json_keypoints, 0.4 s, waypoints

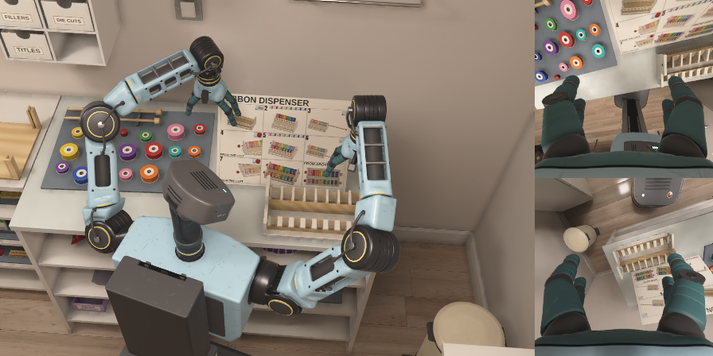R 365 -303 404, 0 0 -100, 0 100 0, 112, tips 19 -66 131, 19 66 131, -19 66 131, -19 -66 131. L 474 125 366, 10 2 -99, 7 -100 -1, 112, tips 19 66 131, 19 -66 131, -19 -66 131, -19 66 131. Base. Camera -611 -408 1544, 60 20 -77, 35 -94 2
{"right": {"points": [365.2, -303.4, 524.0, 365.0, -368.9, 403.8, 365.0, -237.2, 404.2], "thumb": [18.6, -65.9, 131.2], "index": [18.6, 65.7, 131.2], "middle": [-18.6, 65.7, 131.2], "ring": [-18.6, -65.7, 131.2]}, "left": {"points": [461.2, 122.3, 485.0, 478.4, 59.0, 364.9, 469.0, 190.4, 366.5], "thumb": [18.6, 66.1, 131.0], "index": [18.6, -66.1, 131.0], "middle": [-18.6, -66.1, 131.0], "ring": [-18.6, 66.1, 131.0]}, "base": [0.0, 0.0, 0.000]}

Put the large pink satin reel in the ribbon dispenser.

{"right": {"points": [365.1, -302.8, 524.2, 365.0, -368.5, 404.1, 365.0, -236.8, 404.3]}, "left": {"points": [533.7, 223.2, 379.8, 574.6, 164.9, 262.9, 553.3, 294.9, 264.8]}, "base": [0.0, -0.1, 0.000]}
